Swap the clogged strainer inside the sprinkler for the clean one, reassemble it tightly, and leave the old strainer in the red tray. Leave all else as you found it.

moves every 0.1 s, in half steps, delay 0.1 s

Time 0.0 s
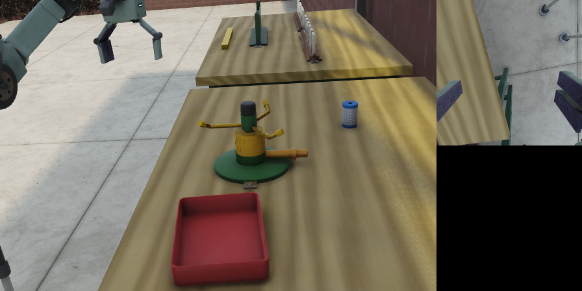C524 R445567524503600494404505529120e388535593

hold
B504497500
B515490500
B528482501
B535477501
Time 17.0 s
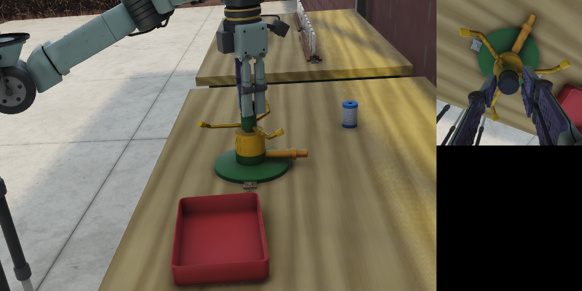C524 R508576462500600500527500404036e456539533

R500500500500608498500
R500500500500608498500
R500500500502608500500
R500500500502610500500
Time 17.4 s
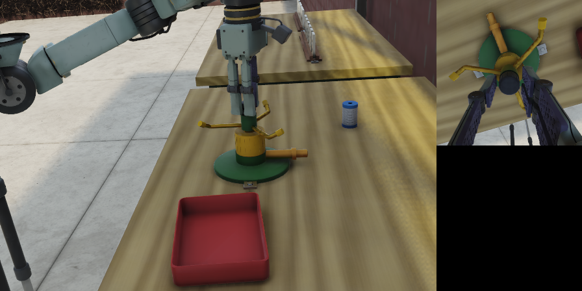C524 R508576462500600499448500414036e457542533

R500500498500608500500
R500502500500608500500e500498500
R500502500500608500500
R500498500500608500500
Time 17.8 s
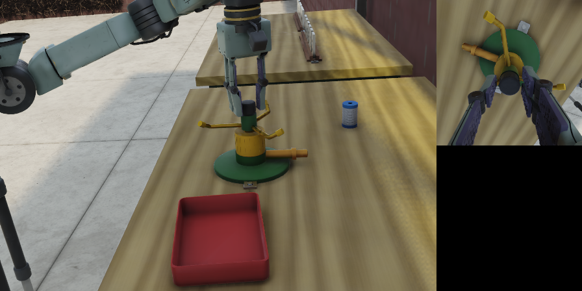C524 R508576462500600500402500481036e458544532

R500500500500610500500e500498500
R500500500500612500500e496490501
R500500500500608500500
R500500500500608500500
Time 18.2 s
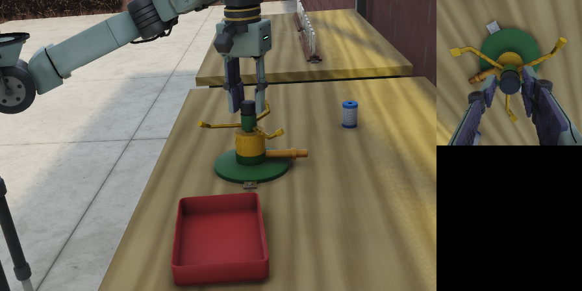C524 R508576462500600500419500559036e458543532

R500500500500608500500
R500500500500608500500e496490501
R500500500500608500500
R500498502502610500500
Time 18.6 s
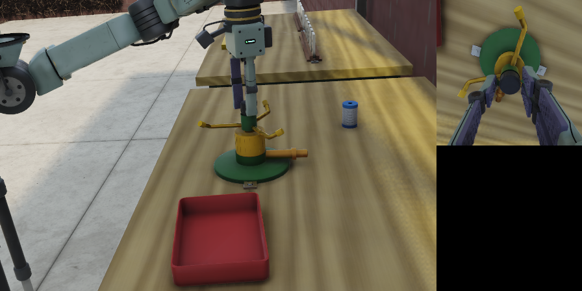C524 R508576462500600499489501599036e458544532

R500502500500610500500
R500502500500602500500
R500500500500562498500
hold
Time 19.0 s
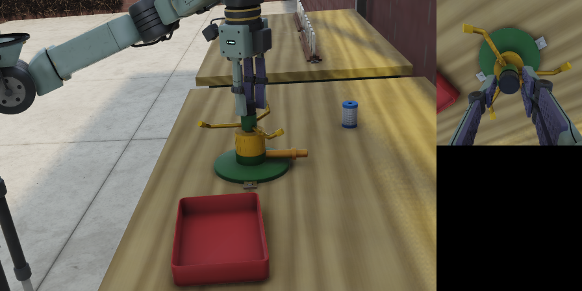C524 R508576462500600500564500577036e459546532

R500500500500502500500
R500500500500500502480
hold
hold
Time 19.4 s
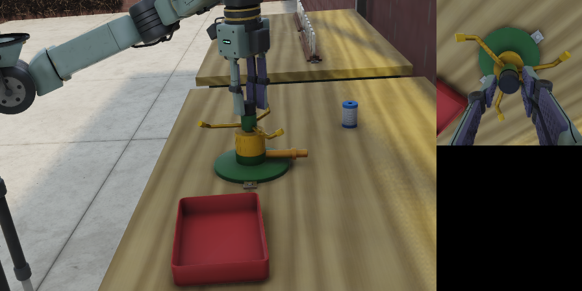C524 R508576462500600500571500570035e459546532

hold
hold
hold
hold
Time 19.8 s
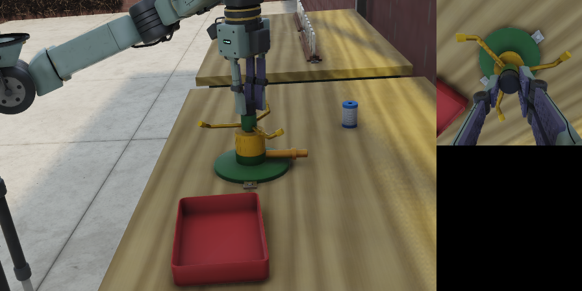C524 R508576462500600500571500570026e459546532

hold
R500500502500492500500
R500500502500454500500
R500500500500412500500
